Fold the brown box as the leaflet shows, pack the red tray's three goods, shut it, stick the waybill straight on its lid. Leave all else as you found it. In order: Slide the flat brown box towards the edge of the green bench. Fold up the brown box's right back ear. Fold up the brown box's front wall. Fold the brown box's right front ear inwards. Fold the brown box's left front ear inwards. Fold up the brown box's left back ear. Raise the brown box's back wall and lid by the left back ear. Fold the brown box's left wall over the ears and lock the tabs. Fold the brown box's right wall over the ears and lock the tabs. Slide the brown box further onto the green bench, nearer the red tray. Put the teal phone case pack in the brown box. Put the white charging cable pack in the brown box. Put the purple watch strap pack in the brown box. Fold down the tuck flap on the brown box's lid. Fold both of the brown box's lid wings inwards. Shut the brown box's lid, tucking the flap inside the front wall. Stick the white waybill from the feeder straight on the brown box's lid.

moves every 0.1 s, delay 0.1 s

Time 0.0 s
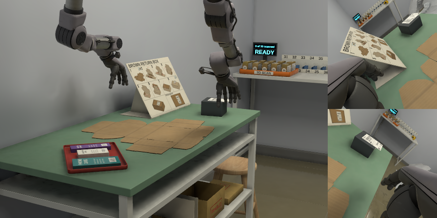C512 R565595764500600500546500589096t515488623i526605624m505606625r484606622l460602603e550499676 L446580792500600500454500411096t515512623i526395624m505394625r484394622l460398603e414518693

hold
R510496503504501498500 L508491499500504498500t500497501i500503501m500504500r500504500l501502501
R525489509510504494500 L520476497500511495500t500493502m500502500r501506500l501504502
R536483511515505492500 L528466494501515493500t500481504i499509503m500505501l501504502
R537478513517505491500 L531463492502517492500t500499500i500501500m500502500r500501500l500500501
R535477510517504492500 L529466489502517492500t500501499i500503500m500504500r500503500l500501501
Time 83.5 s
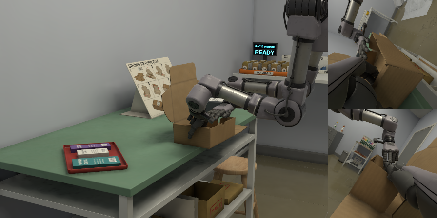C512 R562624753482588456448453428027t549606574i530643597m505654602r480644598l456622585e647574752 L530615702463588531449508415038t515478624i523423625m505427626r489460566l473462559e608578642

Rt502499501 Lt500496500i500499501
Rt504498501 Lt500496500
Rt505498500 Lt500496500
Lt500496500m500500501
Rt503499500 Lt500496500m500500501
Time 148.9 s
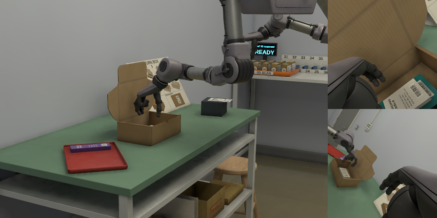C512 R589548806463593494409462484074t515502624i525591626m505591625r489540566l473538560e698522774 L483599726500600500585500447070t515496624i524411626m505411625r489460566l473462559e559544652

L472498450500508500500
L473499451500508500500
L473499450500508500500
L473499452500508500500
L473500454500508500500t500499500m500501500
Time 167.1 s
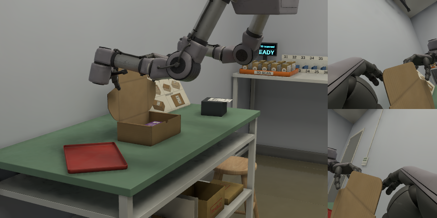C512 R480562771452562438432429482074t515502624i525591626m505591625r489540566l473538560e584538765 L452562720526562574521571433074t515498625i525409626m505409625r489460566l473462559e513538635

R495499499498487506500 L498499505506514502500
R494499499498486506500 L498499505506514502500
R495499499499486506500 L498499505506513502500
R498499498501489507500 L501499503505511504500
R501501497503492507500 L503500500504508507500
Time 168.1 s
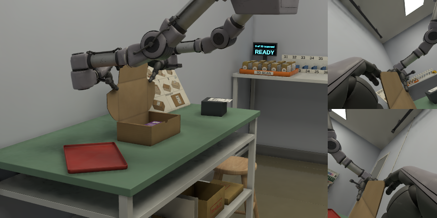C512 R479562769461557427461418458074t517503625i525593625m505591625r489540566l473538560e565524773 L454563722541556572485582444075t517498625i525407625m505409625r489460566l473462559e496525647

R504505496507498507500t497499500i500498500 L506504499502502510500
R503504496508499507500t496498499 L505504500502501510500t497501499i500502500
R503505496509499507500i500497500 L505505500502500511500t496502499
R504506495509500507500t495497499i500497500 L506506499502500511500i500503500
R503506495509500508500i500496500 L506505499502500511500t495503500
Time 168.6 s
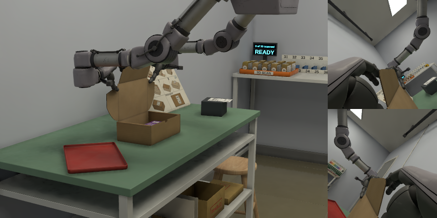C512 R481564767456561434472421446073t517504624i525593625m505591625r489540566l473538560e569528770 L456564722531560573470579447074t517497624i525407625m505409625r489460566l473462559e501529645

R503505496509500508500t495496500 L505505499502500511500
R503505496508500507500t495496500i500496501 L505505499502500511500
R503505496508500507500t495496500 L504505500502500511500i500503500
R502506496508500507500t496496499 L505505500502500511500t497503499i500503501
R502506496509500506500 L505505500501500511500
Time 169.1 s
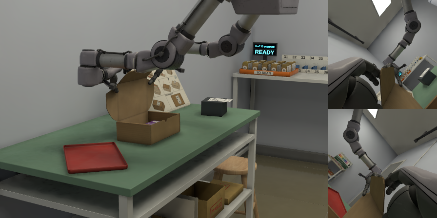C512 R482566766447563443482426436073t514503625i524591625m505591625r489540566l473538560e574533768 L458566722520563575456574450074t514498625i525409625m505409625r489460566l473462559e506533643

R502505496510500505500 L504504500500500511500
R502504496510500505500 L504504500499500511500
R502504496509500505500 L504504500500500510500
R501503497506500503500t498497500 L503503500500500507500t499503500i500499500
Ri500501500
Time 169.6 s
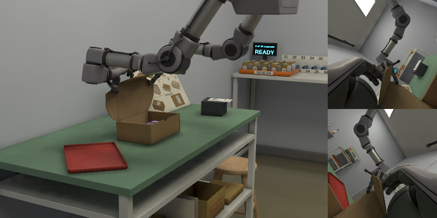C512 R483568765441565452488434425073t514502624i524589626m505591625r489540566l473538560e577536764 L460568721509565575443565450073t514498624i524411626m505409625r489460566l473462559e510536642

Rt499497500
Ri500502500
R500502500502501500500i500503500m500501500 L500501500499499501500i500498500m500499500
R500501500507503500500t499497499i500503500 L500501500497498505500t499503500
R501501501512505499500t499496499i500504500m500502500 L500500499494496509500i500497500m500498500
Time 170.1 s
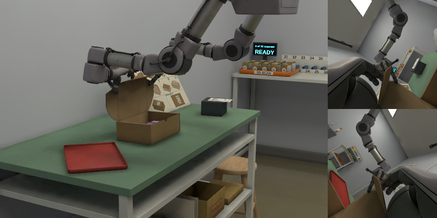C512 R483568765441566454488436424075t514501625i525591626m505592625r489540566l473538560e578537763 L460568721506566575442563448076t514499624i525409626m505408625r489460566l473462559e512537641

R501501501514506499500 L500500499492495512500i500498499m500499500
R501500501515506499500t499497500i500502500 L500500499491494513500t499503499i500498499m500499500
R501500500516506499500m500501500 L499500500491494513500m500499500
R501500501515505499500 L499500499491495512500
R501500503515503498500t500501500i500499500 L498499498491497512500
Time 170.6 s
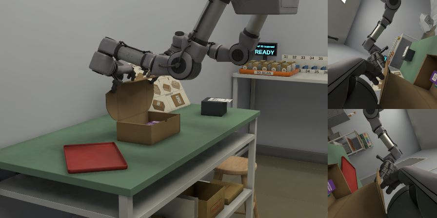C512 R484568766438575478479457412083t514497624i525596625m505594625r489540566l473538560e584541755 L459568720486576564437543435082t514502624i525404625m505407625r489460566l473462559e521541642

R502499505514501497500t501507501i500497501m500497500 L496499496491500511500t501499500i500502501
R502499506514500496500t501516501i499491501m500493499r500501498l500500498 L495498496490501511500t501498501
R502499506514499496500t502524500i499486501m500489499r500500497 L496498495490501510500i500505501
R502499506515498496500t500496499i500495500m500503500r500500501l500500501 L497498496490501510500i499505501
R501499507513497496500t500488499 L496499496490503509500t500499500i500504501
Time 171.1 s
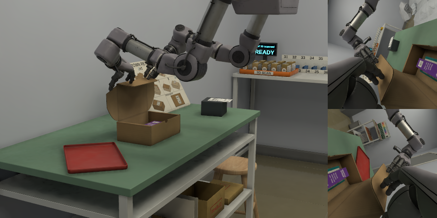C512 R485567769442581497477481405059t515515625i525594625m505585624r489540564l473538558e581542750 L456568718471581550431519430081t515501625i525405625m505406625r489460566l473462559e524542647

R499501508508492497500l500500501 L493500498493509506500i500504501
R495502510504485497500 L489502499496515501500
R494502511501481497500i500497501 L487502500498518499500
R494502510498482497500 L487502500499518497500
R497504507493488497500i500496501 L492504500501513492500i500505500
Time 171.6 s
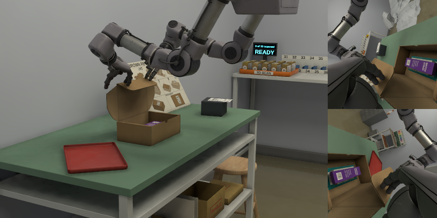C512 R483568774446584493498491400079t515500624i525595625m505593625r489540566l473538559e570535757 L452568717477584549417509445080t515500624i525405626m505406625r489460566l473462559e512536652

R498506504488493497500 L495507499503507488500
R499508503485496496500i500496500 L497508499504504485500
R499508503484497496500i500496500 L498508499504503484500
R498508503484498496500 L497508500504502484500
R499507502485499496500 L498508500504501485500
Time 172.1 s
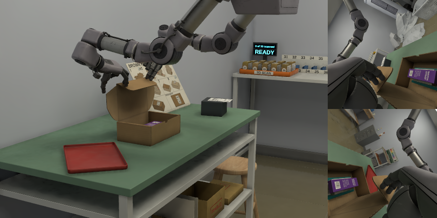C512 R483571774454582467508467406079t515500624i525594625m505593625r489540566l473538559e562526768 L451571717503582557416533457079t515500624i525407625m505406625r489460566l473462559e499526653

R501505500490504496500 L501505499501496490500
R503503497495510495500 L504503499498491494500i500502501
R506503493499513494500 L508503499496487496500
R505502493499514495500i500497501 L509502500496486496500
R504501493499515497500 L509501500498485498500
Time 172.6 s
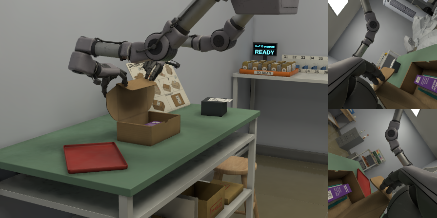C512 R484573773456582463493455411078t515500624i525591625m505593625r489540566l473538559e568530767 L452573717508582557428545447078t515500624i525408626m505406625r489460566l473462559e502530649

R506501491499516499500 L511501500500484499500i500500499
R507502489499517500500i500499500 L513501499500483499500t501499500
R507502489499518501500t501501501i500500501 L513501500501482499500i500499500
R505502488500517502500t502502501i500501500 L513502501503484501500
R505503486500515504500i500501500 L514503502504485502500t502497501i500499500
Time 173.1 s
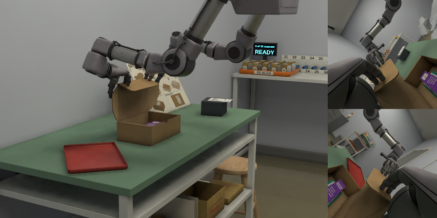C512 R486572770448582475468454417080t513498624i525592626m505594625r489540566l473538559e584540759 L456572716494582557447546429081t514503624i525407625m505406625r489460566l473462559e518540640

R504504486500515505500t503504501 L514504503504485502500t503496501i500499500
R504505486500514505500i500501500 L514504504505485502500t503495501
R502505486501513506500t503504501m500500501 L514504505505487503500m500501500
R501505485501511507500 L514504506505489504500
R500505484501511507500t502503500i500501499 L514505508506490505500t502496501
